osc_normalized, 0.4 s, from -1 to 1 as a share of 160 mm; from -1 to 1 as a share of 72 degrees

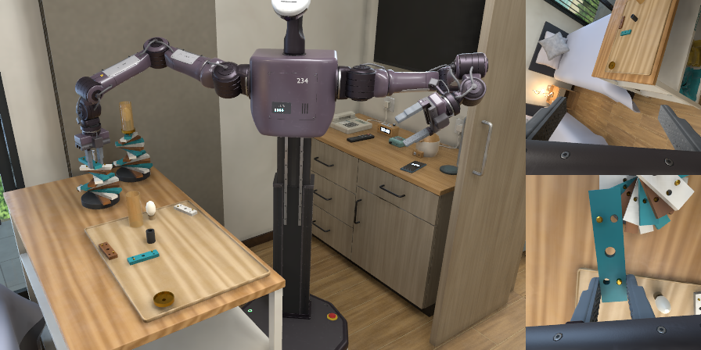R 150 -710 225, -3 -4 -100, -80 60 0, 29. L 387 332 473, 20 -84 -50, -55 33 -77, 110. Base. Camera 1786 101 951, -91 -11 -41, -12 99 0

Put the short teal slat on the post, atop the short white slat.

[-0.165, -0.031, 0.104, 0.000, 0.002, 0.226, 0.99, 0.000, 0.000, 0.000, 0.000, 0.000, 0.000, -1.00, 0.000, 0.000, 0.000]
